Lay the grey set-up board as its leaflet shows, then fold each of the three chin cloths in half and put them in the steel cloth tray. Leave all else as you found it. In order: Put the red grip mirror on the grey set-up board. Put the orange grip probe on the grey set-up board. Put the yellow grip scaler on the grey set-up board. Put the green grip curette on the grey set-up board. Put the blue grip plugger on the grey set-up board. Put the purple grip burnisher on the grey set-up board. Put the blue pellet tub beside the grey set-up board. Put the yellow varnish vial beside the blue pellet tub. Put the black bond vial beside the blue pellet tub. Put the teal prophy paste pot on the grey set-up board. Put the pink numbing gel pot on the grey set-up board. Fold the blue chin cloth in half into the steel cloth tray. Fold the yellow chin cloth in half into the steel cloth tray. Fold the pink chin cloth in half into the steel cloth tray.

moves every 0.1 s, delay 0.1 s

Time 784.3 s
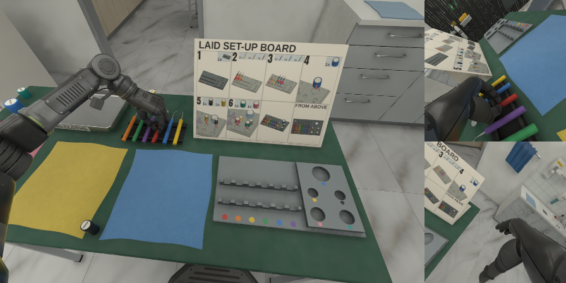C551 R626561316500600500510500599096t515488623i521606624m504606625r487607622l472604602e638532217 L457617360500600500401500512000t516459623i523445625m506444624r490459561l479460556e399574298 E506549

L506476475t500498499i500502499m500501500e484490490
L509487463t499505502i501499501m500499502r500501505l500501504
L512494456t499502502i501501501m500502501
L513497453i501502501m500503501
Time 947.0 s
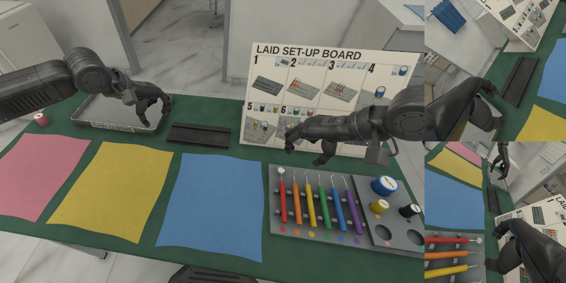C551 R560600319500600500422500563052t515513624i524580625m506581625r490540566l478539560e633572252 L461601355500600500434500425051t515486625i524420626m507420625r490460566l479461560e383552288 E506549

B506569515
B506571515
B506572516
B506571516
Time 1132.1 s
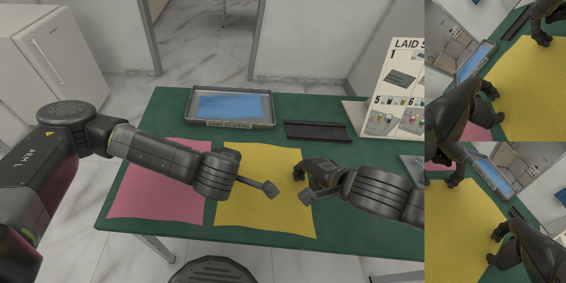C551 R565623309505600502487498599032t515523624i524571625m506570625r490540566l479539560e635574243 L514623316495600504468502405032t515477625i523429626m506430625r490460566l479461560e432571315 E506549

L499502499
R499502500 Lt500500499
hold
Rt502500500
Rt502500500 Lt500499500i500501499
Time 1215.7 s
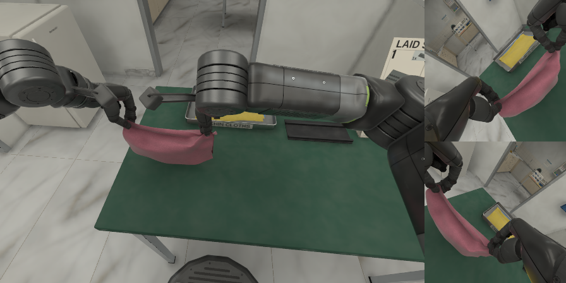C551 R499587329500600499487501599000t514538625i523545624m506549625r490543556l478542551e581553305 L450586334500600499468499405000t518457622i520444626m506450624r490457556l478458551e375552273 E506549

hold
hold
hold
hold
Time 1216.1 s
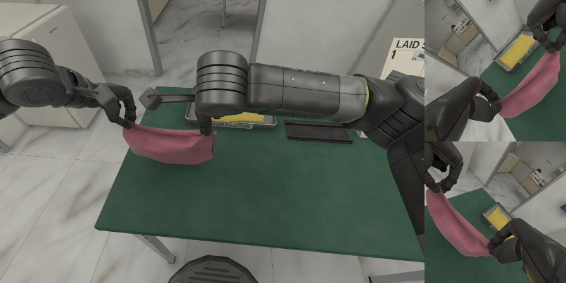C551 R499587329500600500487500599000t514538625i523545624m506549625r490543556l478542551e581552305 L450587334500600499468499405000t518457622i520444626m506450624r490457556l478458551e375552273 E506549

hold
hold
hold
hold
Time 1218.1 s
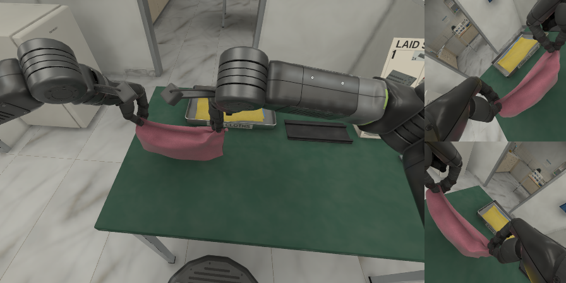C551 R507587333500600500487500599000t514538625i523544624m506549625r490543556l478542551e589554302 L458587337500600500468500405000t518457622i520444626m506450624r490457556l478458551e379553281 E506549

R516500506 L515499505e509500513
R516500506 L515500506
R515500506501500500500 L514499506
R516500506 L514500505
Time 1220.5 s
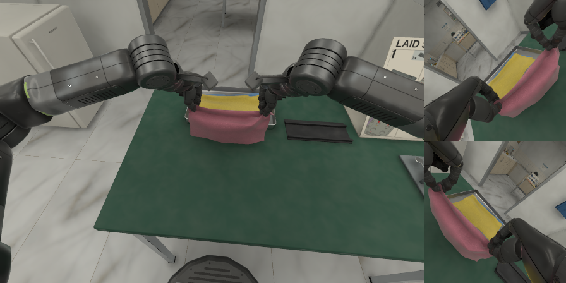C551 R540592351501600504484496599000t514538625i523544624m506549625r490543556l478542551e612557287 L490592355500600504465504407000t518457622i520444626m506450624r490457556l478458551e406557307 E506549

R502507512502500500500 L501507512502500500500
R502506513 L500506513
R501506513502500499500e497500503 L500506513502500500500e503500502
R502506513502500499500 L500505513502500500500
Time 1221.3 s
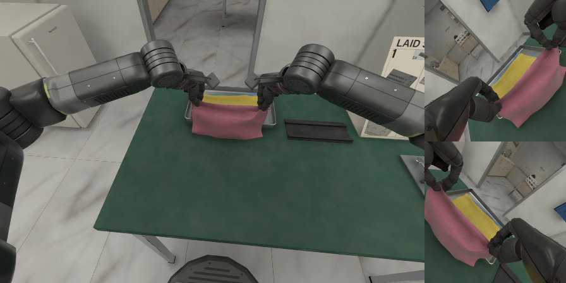C551 R542597363501600508484492598000t514538625i523544624m506549625r490543556l478542551e610560289 L491598367500600508464508407000t519457622i520444626m506450624r490457556l478458551e409559308 E506549

R502503515502500500500 L500503514502500500500
R502503515 L500503514
R502503514 L500503514
R501503514502500500500 L500503515501499500500
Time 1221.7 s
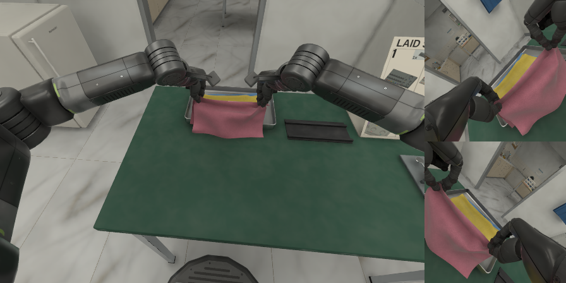C551 R542599369501600510484490598000t514538625i523544624m506549625r490543556l478542551e607561290 L492599373501599511464510407000t519457622i520444626m506450624r490457556l478458551e412560309 E506549

R502503514 L500504514
R502504515 L500504514502500500500
R502504515501501500500 L500504514
R502505514502501499500 L500504514
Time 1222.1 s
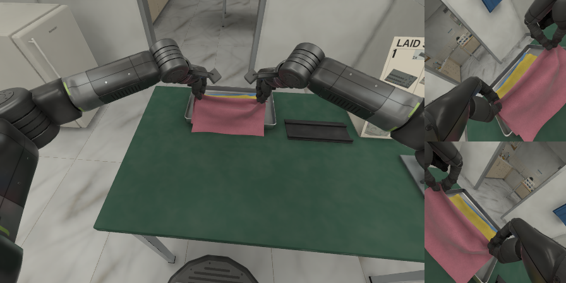C551 R543601376501599511483489598000t514538624i523544624m506549625r490543556l478542551e604562292 L492601379501599512465511407000t519457622i520444626m506450624r490457556l478458551e415561311 E506549

R502504513 L500504513501500500500
R501504512 L500504512
R501503509501500500500 L500503509
R501502506 L499502506501500500500
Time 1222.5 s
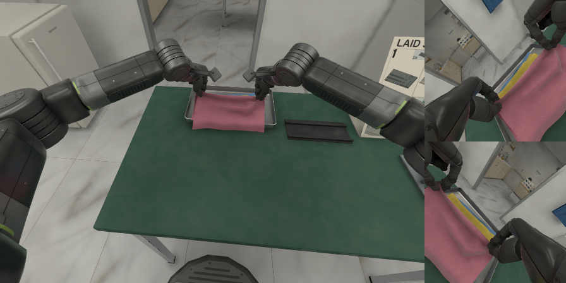C552 R544603381502599512484488598000t514539624i523544624m506549625r490543556l478542551e601563294 L493603385501599513464512407000t519457622i520444626m506450624r490457556l478458551e418562312 E506549

R501501503 L499501504
hold
hold
hold
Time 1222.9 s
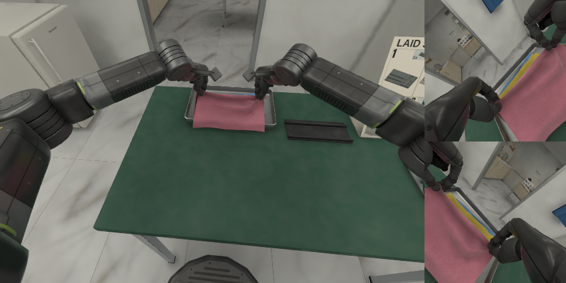C552 R544604383502599513484487598000t514538624i523544624m506549625r490543556l478542551e600563294 L493604387501599513464513407000t519457622i520444626m506450624r490457556l478458551e419563312 E506549

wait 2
R500499500 L499499500
R500500502e498498501 L499500501
R501501504e497497502 L499501503
R501501506 L500501505
R501502507 L500502507
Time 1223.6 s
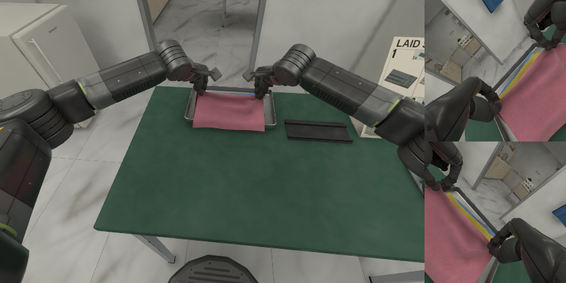C551 R544605385501599513484487598000t514538624i523544624m506549625r490543556l478542551e600563295 L493605388501599513464513407000t519457622i520444626m506450624r490457556l478458551e420563312 E506549

R501502507 L500502508
R501502507 L499503508
R501502506 L500502507e505498502
R501503506 L500502507
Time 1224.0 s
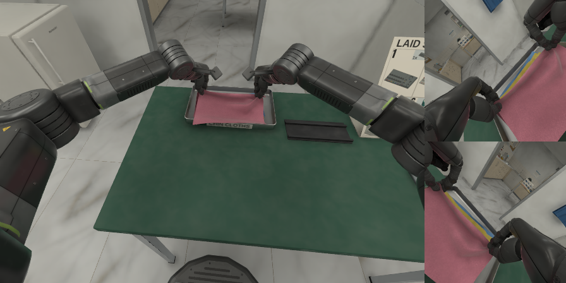C551 R544606388502599513484487598000t514538624i523544624m506549625r490543556l478542551e597563296 L494606392501599513464513407000t519457622i520444626m506450624r490457556l478458551e422564313 E506549

R501503507 L500502507
R501503507 L500503507
R501503506 L499503507
R501503505 L500503506
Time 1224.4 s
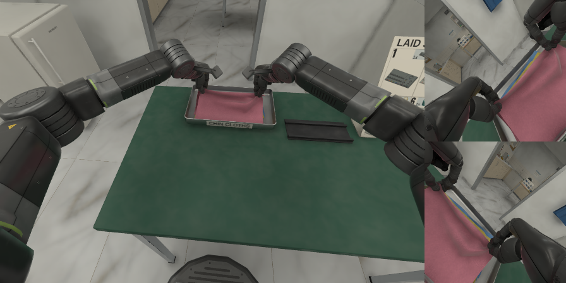C552 R544608391502599513484487598000t514538624i523544624m506549625r490543556l478542551e595564297 L494608395501599513464513407000t519457622i520444626m506450624r490457556l478458551e425563314 E506549

R501502505 L500502504
L499501503
R500500501 L499500501
hold
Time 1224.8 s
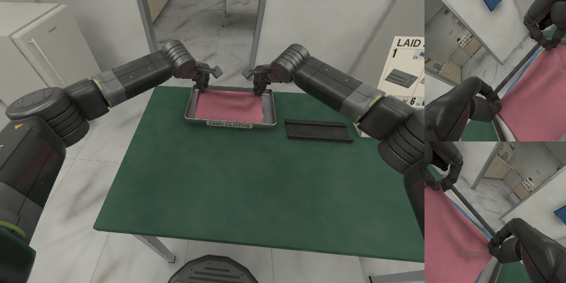C552 R545609393502599513484487598000t514538624i523544624m506549625r490543556l478542551e593564298 L494609397501599513464513407000t519457622i520444626m506450624r490457556l478458551e427564314 E506549

hold
R501498499
hold
L500499500
R501499500
R501501501 L500500501
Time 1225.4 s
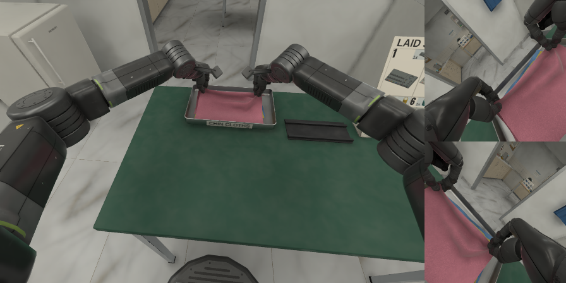C552 R545609394502599513484487598000t514538624i523544624m506549625r490543556l478542551e593564298 L494609398501599513464513407000t519457622i520444626m506450624r490457556l478458551e427564314 E506549

R501503502 L500502502
R501504503 L500504503
R501505503 L501505504
R500505504 L500506505
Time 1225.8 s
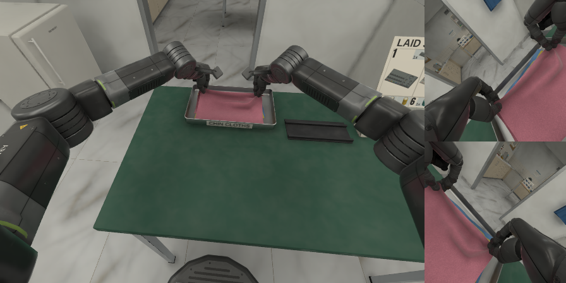C552 R545611395502599513484487598000t514539624i523544624m506549625r490543556l478542551e592565298 L495611399501599513464513407000t519457622i520444626m506450624r490457556l478458551e428564315 E506549

R500505504 L500506504
R501505504 L501505504
R501505503 L501504503
R500504502 L500503503
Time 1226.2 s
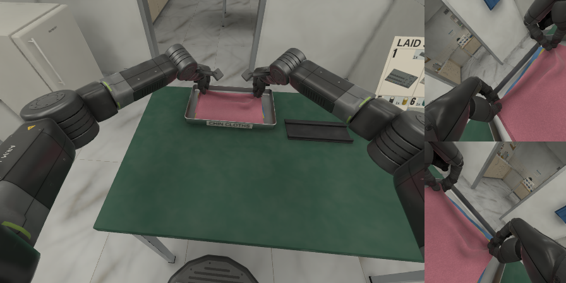C552 R546614397502599513484487598000t514538624i523544624m506549625r490543556l478542551e590566299 L495614401501599513464513407000t519457622i520444626m506450624r490457556l478458551e431565315 E506549

R500502501 L499502502
R500501500 L500501500
L500500499
hold
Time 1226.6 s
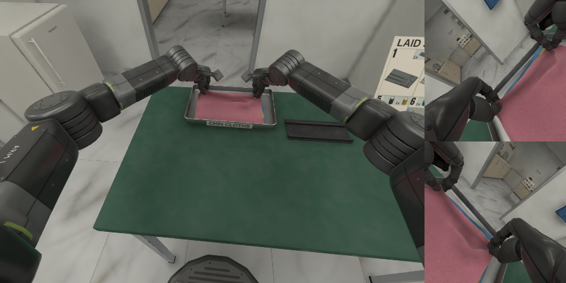C552 R545615398502599513484487598000t514538624i523544624m506549625r490543556l478542551e588567299 L495615402501599513464513407000t519457622i520444626m506450624r490457556l478458551e432566315 E506549

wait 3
Rt505534483i495488494m498485491 Lt501473486
Rt504523490i498496498m499493495r500499502l500499501 Lt499484493i501512495m499505497r500501502l501501502
Rt502504497i501509501m500505499r500499503l501498505 Lt497501499i502501498m500494500r500501505l501501503
Rt501493500i501515502m500512500r500499506l501498508 Lt496511502i502494500m500488502r500502509l500501505
Rt501490501i500516501m501511501r500499505 Lt496513502i501494500m500487502r500502507l500501504
Ri499512500m500508501 Lt497511502i501494500
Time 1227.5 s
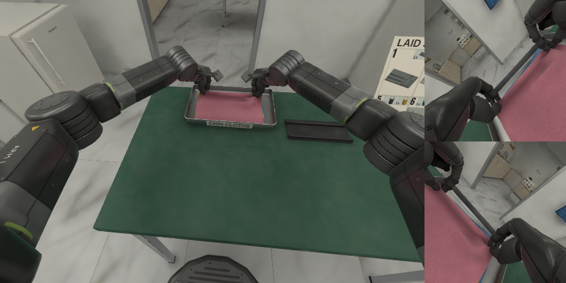C552 R545615398502599513484487598000t515540623i524553625m506555624r490542560l479539555e588567299 L495615402501599513464513407002t517460623i523443625m506444624r490458561l478459554e432566315 E506549

Rt500497500i500504500m500503500r500500502l500500502 Lt499504501i501498500m500498500r500500502l500500502
Rr500500502 Lt500500501r500500501
Rm500499500r500500502 Lt500499500l500500502
Ri500499500
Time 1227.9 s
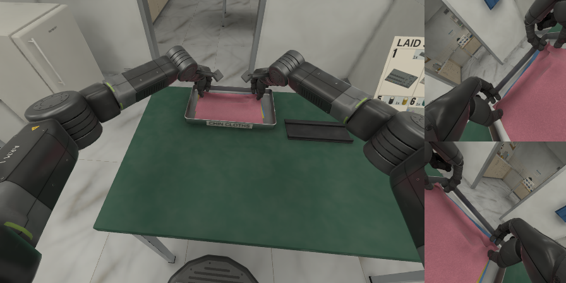C552 R545615398502599513484487598017t515531624i524563626m506563625r490541564l478539560e588567299 L495615402501599513464513407018t515470625i524437626m506437625r490459566l478460558e432566315 E506549

Rr500499501
Rr500499501 Ll501501501
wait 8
L499499498
R499498498
hold
hold
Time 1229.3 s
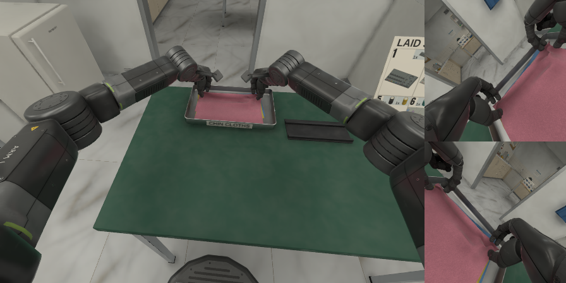C552 R545615398502599513484487598016t515531624i524562625m506562625r490540566l478539560e588567299 L495615402501599513464513407017t515469625i524437626m506437625r490460566l479461560e432566315 E506549

hold
R501497499 L500496499
R500495498 L500494499
R500490498500499500500 L500489499
R500486499499499500500 L500486499499501500500
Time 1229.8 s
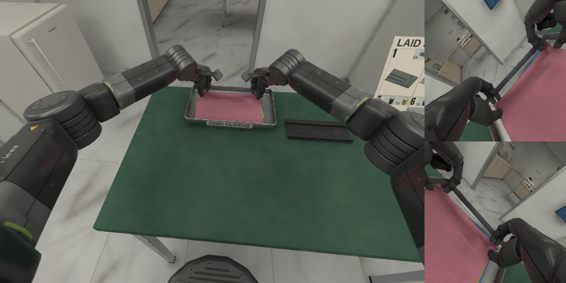C552 R545614398502599513484487598016t515531624i524562625m506562625r490540566l478539560e589566299 L495614402501599513464513407017t515469625i524437626m506437625r490460566l479461560e432566315 E506549

R500485499499499500500 L500485499
R499487499499499500500 L500488500
R500491499 L500491499
R500494499 L500494499500501500500
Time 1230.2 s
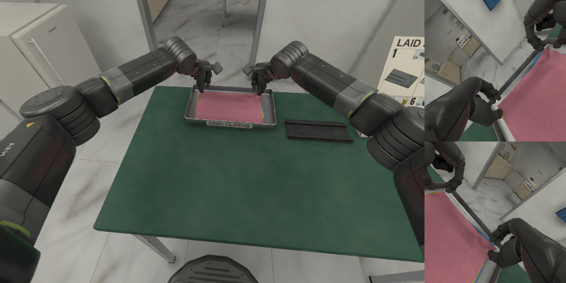C552 R545609398501599512482489598016t515531624i524562625m506562625r490540566l478539560e589564300 L495609402501599512464512408017t515469625i524437626m506437625r490460566l479461560e432564315 E506549

R500497499
hold
L500498499
hold
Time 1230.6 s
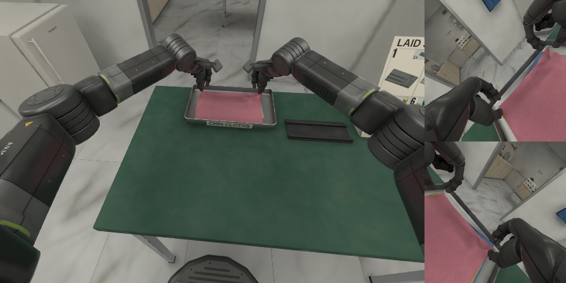C552 R545608398501599512482489598016t515531624i524562625m506562625r490540566l478539560e589563300 L495608402501599512463512408017t515469625i524437626m506437625r490460566l479461560e432563315 E506549

Rt500501500i500497500m500497500 Lt500497500i500503500m500503500
R499499496500498499500t500504500i500495500m500495500 L500498496499501501500t500495500i500506500m500505500
R499498492499496499500i500494500m500495500e503496500 L500498492499503502500t500495500i500506500m500505500
R499498486498493497500t500504501 L499497487499507503500t500498500i499502500m500501500
R498496481497491496500t500503501m500498500 L498497482498510504500t501491497i499504498m500504498r500500499l500500499
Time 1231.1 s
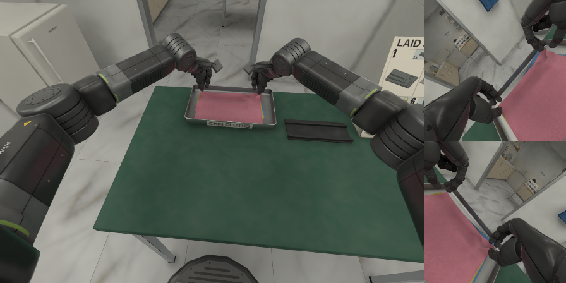C552 R545608396502599511478490597007t515535624i524557626m506557625r490540566l478539560e590563299 L495608400499599511460510409007t515464625i524443626m506442625r490460566l479461560e431563315 E506549

R498497478497489496500t500505499i499497499m500496499l500500499 L499497479498511505500t500498500i500501500m500502500r500501500l501500500e489494498
R497497478497488495500t500502500i499500500m500499500l501500500 L500496478498511505500t501496498i500503499m500502499r500500499l500500499
R498499478496488495500i500501500m500501500 L499497478497512506500t501491497i499505498m500504498r500500497l500500498
R497500479496488495500t500499500 L499500478497512506500t500502501i500499500m500500501r500500501l500500501
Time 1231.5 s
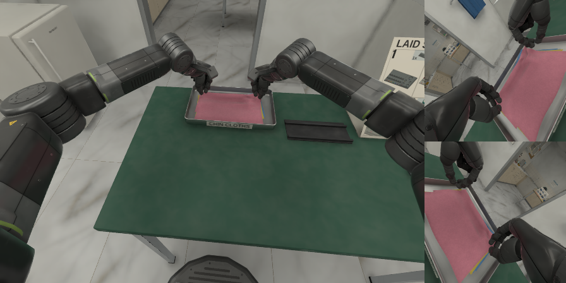C551 R544607388508599507463496593001t515538624i523555625m506555625r490540566l479539560e595562297 L494607392494599509445504416000t515459623i523446625m506445624r490460565l479461559e426561315 E506549

R498502479497488496500 L499503479497512505500l500500501
R496505479497488496500 L500506479498512504500r500500502
R497509481497488497500 L500508480498512504500
R497510482497488497500 L500510482498512504500
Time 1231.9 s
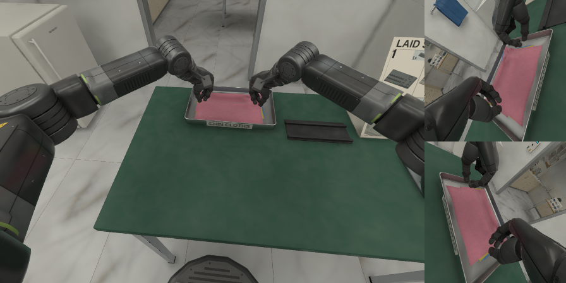C551 R543609379513599505447503585003t515538624i524556625m506556625r490540566l479539560e599562295 L494609384488599508431497427002t515462624i524444625m506444625r490460566l479461559e422561313 E506549

R498512483498489497500 L500512484498511503500
R498513485498491497500 L500513485499509502500
R498514488 L500513488499505501500
R498512492 L500512492
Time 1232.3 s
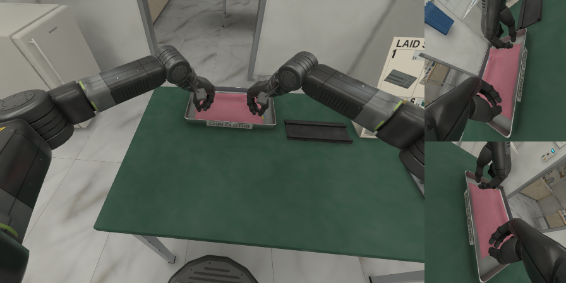C551 R542615373517599504436508576003t515538624i524556625m506556625r490540566l479539560e601564294 L494615378485599508422493438003t515462624i524444625m506444626r490460566l478461559e420563312 E506549

R499509495 L500509496
R500506497 L500506497
hold
hold
